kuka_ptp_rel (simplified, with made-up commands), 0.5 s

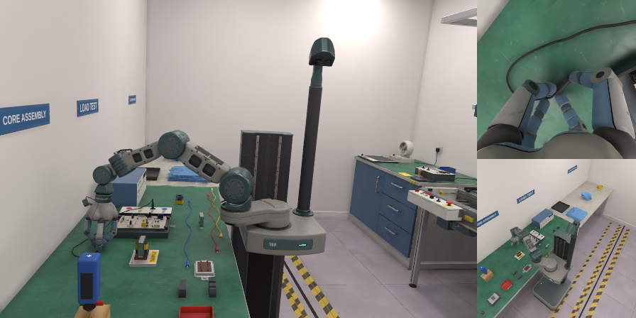R joints 66 39 54 70 -9 53 163, 37 -643 21, 8 -6 -100, -16 98 -7, 4, tips 0 -13 158, 45 0 157, 0 10 157, -33 0 157. Torso joints 575. Base. Camera 1329 -304 607, -97 12 -18, 11 99 6

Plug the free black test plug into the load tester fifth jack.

GRIP(0.0)
SET_thumb({thumb_x 0.0, thumb_y 3.1, thumb_z -2.5})
SET_middle({middle_x 0.0, middle_y -1.6, middle_z -0.9})
